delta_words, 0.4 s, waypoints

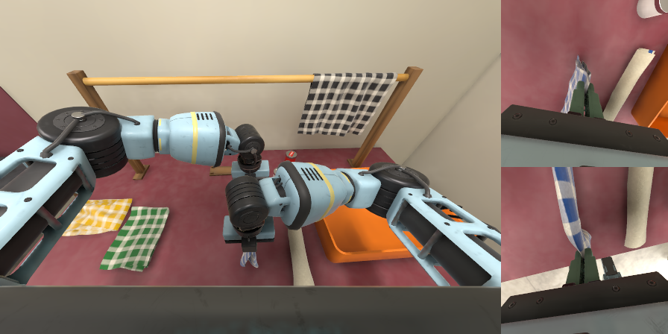R 1 467 172, 5 100 0, 100 -5 2, 3. L 6 467 354, 6 100 -1, 100 -6 0, 4. Base. Head 0 45. Camera 1430, 0 70 71, 100 0 0

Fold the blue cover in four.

R right 59 up 4 tipright 3 close 3 L right 58 up 5 tipright 3 close 3 B500500500
